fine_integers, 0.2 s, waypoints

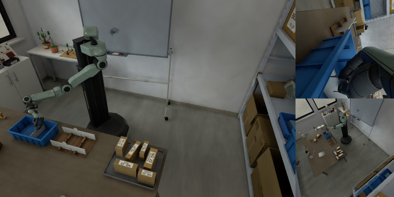R 24 -744 86, 29 -55 -78, 92 39 7, 1, tips 19 46 149, 31 66 150, 8 67 150, -14 52 68. Base. Camera 1497 -1028 1334, -48 62 -62, 78 62 2
2369,-74404,8578,14177,20791,-4161,63,1906,4634,14881,3107,6552,15036,832,6663,14953,-1369,5179,6773,0,0,0

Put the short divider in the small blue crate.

2386,-74410,8417,14189,20802,-4149,115,1927,4655,14865,3078,6622,15018,822,6747,14931,-1368,5188,6775,-3,0,-2
